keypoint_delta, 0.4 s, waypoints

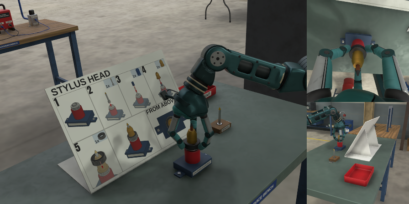R 69 504 783, 0 100 0, 95 0 32, 42, tips 0 -30 153, 25 15 153, -26 15 153. Camera 1448, -3 43 90, 100 8 0

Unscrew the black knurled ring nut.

R498500500544501480458501523t500508497i491495496m509495496
